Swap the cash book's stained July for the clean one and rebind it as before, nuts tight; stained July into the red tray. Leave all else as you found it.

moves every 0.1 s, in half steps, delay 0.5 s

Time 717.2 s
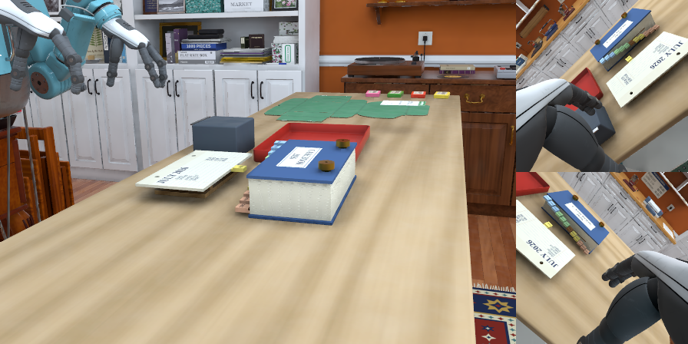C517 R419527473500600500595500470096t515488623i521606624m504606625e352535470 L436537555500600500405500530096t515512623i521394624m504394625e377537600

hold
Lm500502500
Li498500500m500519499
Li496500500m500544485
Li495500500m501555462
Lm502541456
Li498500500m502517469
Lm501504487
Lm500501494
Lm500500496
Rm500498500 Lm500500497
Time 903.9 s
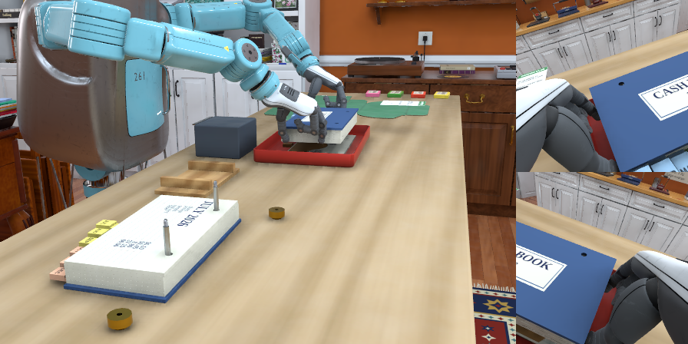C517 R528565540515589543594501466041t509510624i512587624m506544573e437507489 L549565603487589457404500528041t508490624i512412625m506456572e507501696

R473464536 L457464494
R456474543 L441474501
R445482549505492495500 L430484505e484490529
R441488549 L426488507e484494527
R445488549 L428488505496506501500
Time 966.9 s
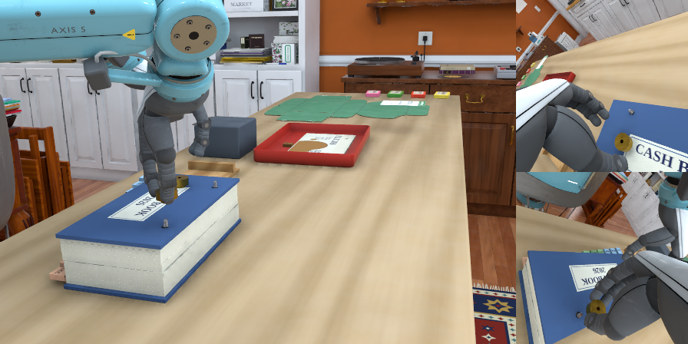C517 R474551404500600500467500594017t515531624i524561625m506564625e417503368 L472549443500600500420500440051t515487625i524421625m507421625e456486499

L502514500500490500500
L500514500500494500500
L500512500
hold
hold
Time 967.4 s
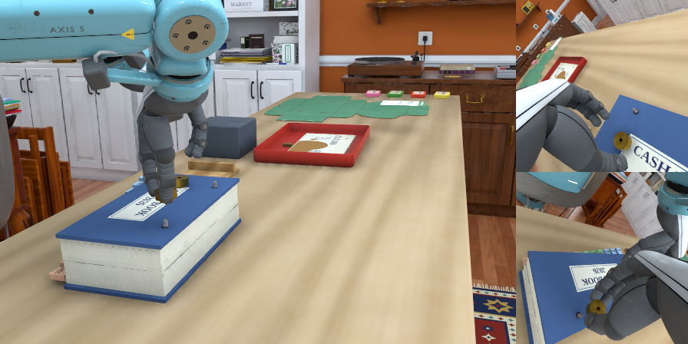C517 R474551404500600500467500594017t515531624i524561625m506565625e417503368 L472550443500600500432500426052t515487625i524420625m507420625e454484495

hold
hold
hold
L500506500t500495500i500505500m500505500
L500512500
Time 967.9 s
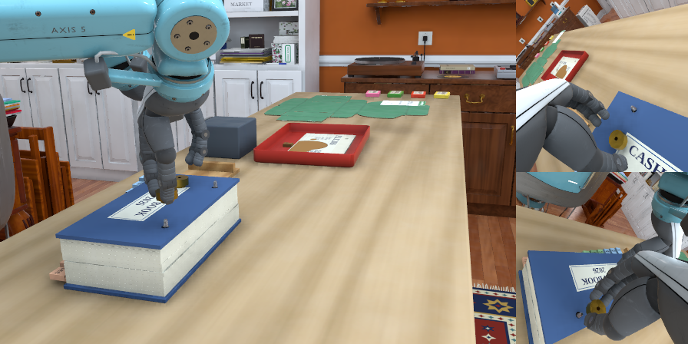C517 R474550404500600500467500594017t515531624i524561625m506565625e417503368 L473553443500600500435500424052t515487625i524420626m507420625e454487494

L502516500t500495500i500505500m500505500
L502518500t500494499
L500518500t501480496i499510498m499509498
L500514500t500498500i500502500m500502500
L500510500t501488498i500508499m500507499
L500508500t499508502i501497501m500497502
Lm500497501
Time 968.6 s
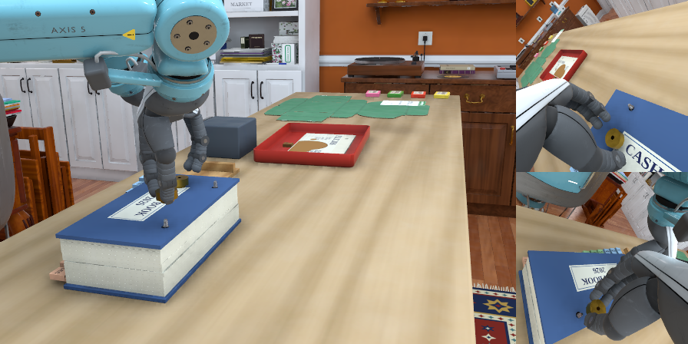C517 R474551404500600500467500594017t515531624i524561625m506565625e417503368 L473556443500600500435500424042t515482625i524425626m507425625e455488493

Lt499508501
Lm500499500
hold
Lt500499500i500501500m500502500
hold
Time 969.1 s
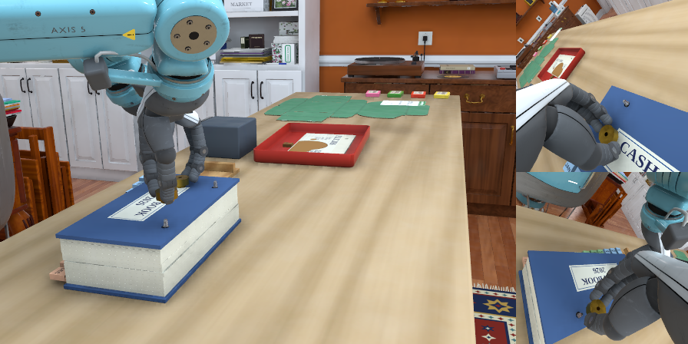C517 R474551404500600500467500594017t515531624i524561625m506565625e417503368 L473559443500600500435500424028t516473624i524431625m506430625e455490493

L500500502m500501500
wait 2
Lt500497500i500503500m500503500
Lt500492500i500509500m500509500
Lt500490500i500506500m500505500
Lt500496500i500506500m500506500
Lt500500499i500502500m500501500
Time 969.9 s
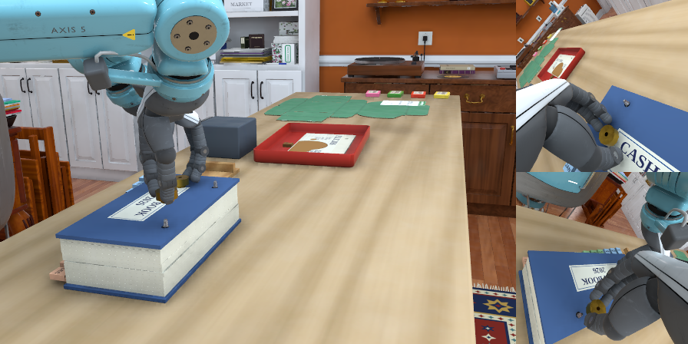C517 R474551404500600500467500594017t515531624i524561625m506565625e417503368 L473559443500600499435500424033t515477624i524429626m506429625e455490493

Lt501496499i499504499m500504499
Lt501489497i499505498m500505498
Rt501509497i499496498 Lt502487497i499506498
Lm500505497
Lt501487497i499507498m500506498
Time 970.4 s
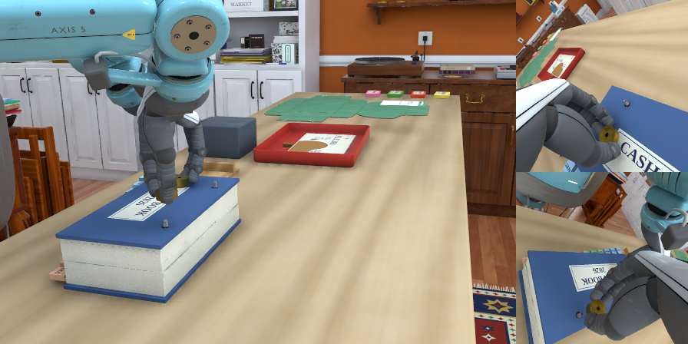C517 R474551404500600500467500594017t515531624i524561625m506565625e417503368 L473559443500600500435500424020t515471625i524436626m506436626e455490493

hold
hold
hold
hold
hold
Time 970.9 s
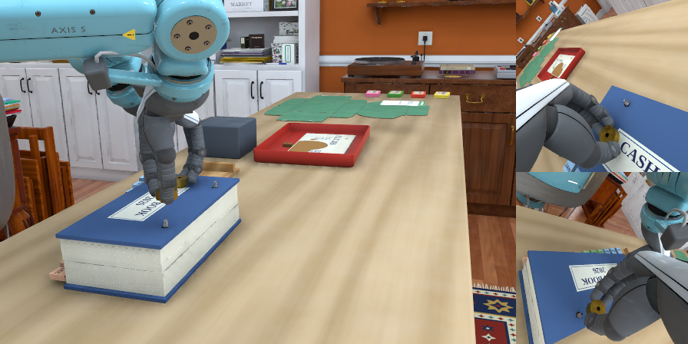C517 R474551404500600500467500594017t515531624i523561625m506564625e417503368 L473559443500600500435500424018t515470624i524437625m507438625e455490493

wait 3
L500496500
L500490500
L500484500
L500482500
L500484500
L500488500
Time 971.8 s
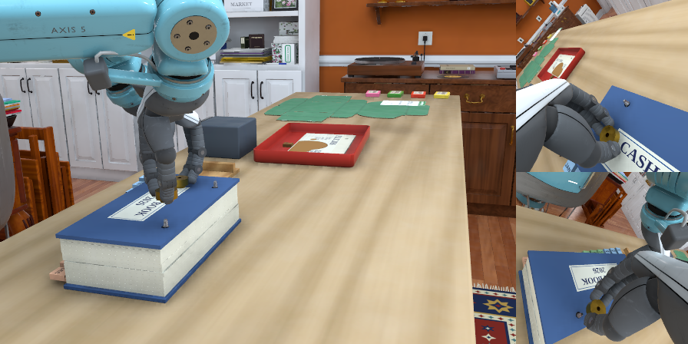C517 R474551404500600500467500594017t515531624i523561625m506564625e417503368 L473559443500600500435500424018t515470624i524437625m507437625e455490493

hold
hold
hold
L500496500
L504492499
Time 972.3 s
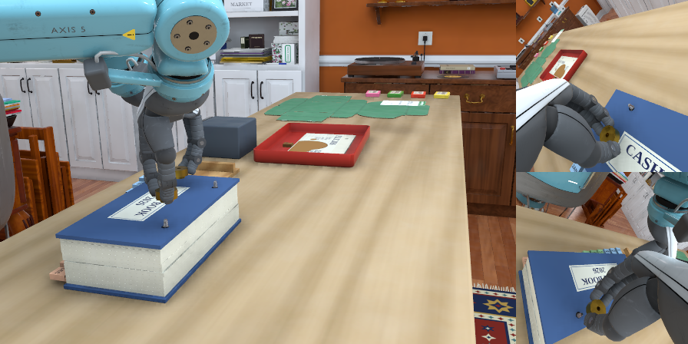C517 R474551404500600500467500594017t515531624i523561625m506564625e417503368 L473555443500600500435500424018t515470624i524437625m507437625e455488494

L512488498e496486499
L522490499e497492496
L532492495e500502498
L538496494e499504494
L540498494
L538498496
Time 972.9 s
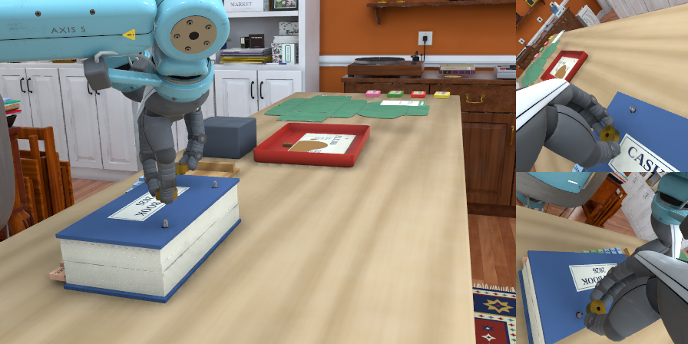C517 R474551404500600500467500594017t515531624i523561625m506564625e417503368 L473553443500600499435500424018t515470624i524437625m507437625e455487494

L528498498
L518500497
L508500499
hold
hold
